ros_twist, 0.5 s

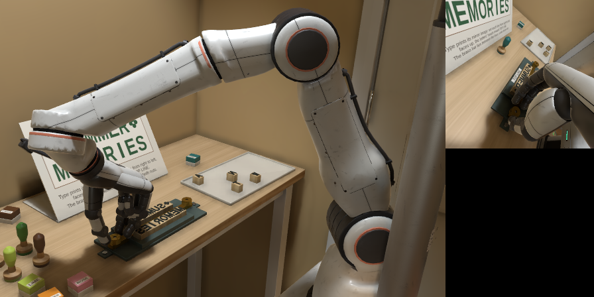R 487 239 42, -1 2 -100, 13 -99 -2, 26, tips 23 43 176, 34 90 177, 8 91 177, -14 60 80, -31 59 73. Base. Camera -210 731 571, 60 -71 -37, -75 -66 5

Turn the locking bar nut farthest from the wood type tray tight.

twist: {linear: {x: -0.003, y: -0.004, z: 0.003}, angular: {x: -0.01, y: -0.02, z: 1.98}}
gripper: {position: 0.030}
thumb: {thumb_x: 0.000, thumb_y: 0.000, thumb_z: 0.002}
index: {index_x: 0.000, index_y: 0.001, index_z: 0.002}
middle: {middle_x: 0.002, middle_y: 0.001, middle_z: 0.002}
ring: {ring_x: 0.000, ring_y: 0.000, ring_z: 0.013}
little: {little_x: 0.001, little_y: -0.003, little_z: 0.011}
cmd_vel: {linear: {x: 0.000, y: 0.000}, angular: {z: 0.000}}
